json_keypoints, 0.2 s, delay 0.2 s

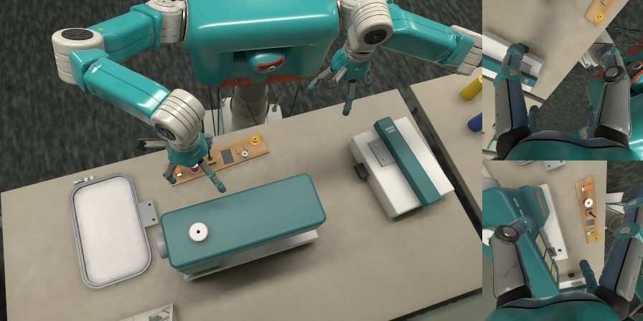R 482 -224 347, -1 -1 -100, -66 75 0, 93, tips 0 -55 123, 96 0 108, 0 51 123, -96 0 108. L 320 154 348, 0 0 -100, 0 -100 0, 126, tips 0 73 123, 73 0 123, 0 -73 123, -73 0 123. Base. Camera 775 -164 1066, -37 7 -93, 12 99 2
{"right": {"points": [483.8, -222.6, 467.1, 519.6, -266.9, 347.3, 445.3, -181.6, 347.0], "thumb": [0.0, -55.1, 123.3], "index": [96.2, 0.0, 108.5], "middle": [0.0, 51.4, 123.5], "ring": [-96.2, 0.0, 108.5]}, "left": {"points": [319.9, 154.3, 468.1, 319.7, 81.2, 348.1, 319.6, 227.3, 348.1], "thumb": [0.0, 72.7, 123.1], "index": [72.8, 0.0, 123.1], "middle": [0.0, -72.8, 123.1], "ring": [-72.8, 0.0, 123.1]}, "base": [0.0, 0.0, 0.000]}

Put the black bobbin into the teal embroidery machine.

{"right": {"points": [457.5, -192.6, 414.0, 494.5, -205.5, 293.1, 413.9, -182.9, 295.0], "thumb": [0.0, -43.2, 122.7], "index": [96.5, 0.0, 108.9], "middle": [0.0, 31.7, 112.5], "ring": [-96.5, 0.0, 108.9]}, "left": {"points": [319.6, 154.0, 468.0, 319.4, 81.0, 348.0, 319.4, 227.1, 348.1]}, "base": [0.1, 0.0, 0.001]}
